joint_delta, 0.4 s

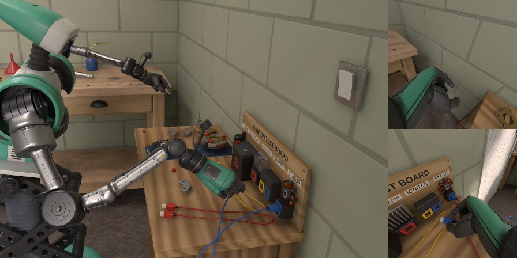R joints 30 36 1 104 17 -71 84, 642 -386 68, 60 34 -72, 48 -88 -1, 4, tips 15 34 124, 17 61 125, 7 45 63, -10 42 57, -22 41 51. L joints 28 105 -24 122 46 -44 130, 560 410 142, 61 -36 -71, -50 -86 0, 15, tips 14 -26 124, 15 -68 125, 7 -43 74, -10 -41 66, -22 -39 60. Torso joints 179. Base. Camera 311 -1246 598, 21 91 -36, 98 -21 3

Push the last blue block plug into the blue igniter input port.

R613398407388235402697496t504528488i503472488m500500500r499501499l500500500 L500500500500500501500501t499500500i500500500m500500500r500500500l500500500 B500500500
